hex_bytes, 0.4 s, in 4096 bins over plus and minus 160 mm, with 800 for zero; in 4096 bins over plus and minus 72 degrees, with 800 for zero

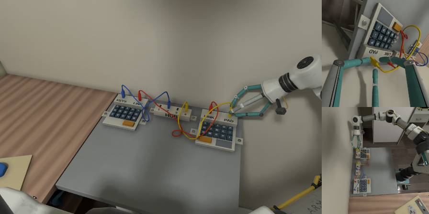R 270 601 648, -58 77 25, -70 -64 32, 30, tips 0 -22 200, 18 8 198, -20 11 199. Base. Camera 673, -1 67 75, 100 2 0

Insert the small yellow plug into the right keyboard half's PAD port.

87A858563800800800D0C80080080080380C80680D7F9801800800800
